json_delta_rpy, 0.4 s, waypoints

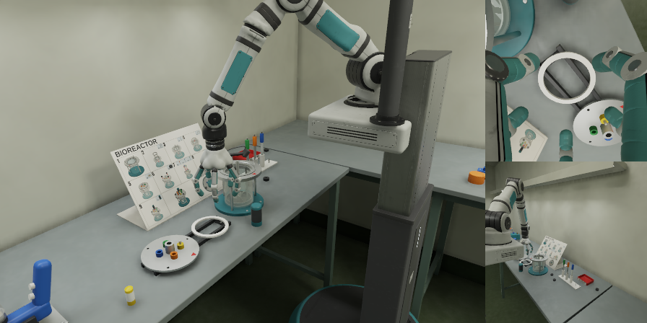R 392 390 152, 0 0 -100, 5 100 0, 98, tips 0 -57 147, 54 -18 147, 34 46 147, -33 46 147, -54 -17 147. Base. Camera -311 1147 673, 57 -73 -38, -79 -61 -4

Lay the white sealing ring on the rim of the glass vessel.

{"arm": {"position": {"x": -0.7, "y": 1.3, "z": -62.1}, "rotation": {"roll": 0.3, "pitch": 0.0, "yaw": 0.0}, "grip": 0.84, "thumb": {"thumb_x": 0.0, "thumb_y": -17.9, "thumb_z": 0.1}, "index": {"index_x": 18.3, "index_y": -5.4, "index_z": 0.1}, "middle": {"middle_x": 11.1, "middle_y": 15.4, "middle_z": 0.1}, "ring": {"ring_x": -11.2, "ring_y": 15.7, "ring_z": 0.1}, "little": {"little_x": -18.3, "little_y": -6.4, "little_z": 0.1}}, "base": {"forward": -0.1, "left": 0.1, "turn_left": 0.0}}
